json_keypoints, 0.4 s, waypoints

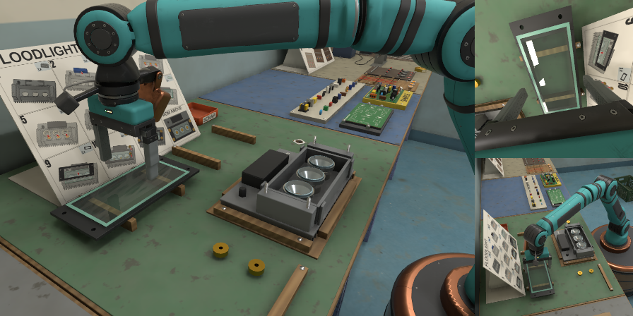R 616 705 87, 0 0 -100, 95 31 0, 110. Camera 86 911 388, 66 -59 -47, -65 -76 4
{"arm": {"points": [616.1, 705.5, 207.2, 554.2, 685.3, 87.3, 677.8, 725.5, 87.2]}}

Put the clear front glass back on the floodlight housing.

{"arm": {"points": [618.3, 701.6, 159.7, 556.2, 681.2, 39.9, 679.8, 721.4, 39.5]}}
